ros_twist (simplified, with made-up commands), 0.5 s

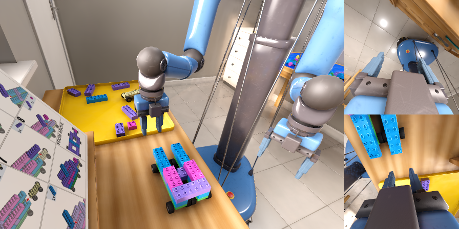R 480 -87 95, 0 0 -100, 92 -38 0, 40. L 296 261 94, 0 0 -100, 0 -100 0, 94. Base. Camera 773 261 472, -61 -55 -57, -70 71 7

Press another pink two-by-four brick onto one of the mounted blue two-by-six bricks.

right_twist: {linear: {x: -0.061, y: -0.235, z: -0.009}, angular: {x: 0.00, y: 0.00, z: -0.01}}
right_gripper: {position: 0.040}
left_twist: {linear: {x: 0.000, y: 0.000, z: 0.000}, angular: {x: 0.00, y: 0.00, z: 0.00}}
left_gripper: {position: 0.094}
cmd_vel: {linear: {x: 0.000, y: 0.000}, angular: {z: 0.000}}
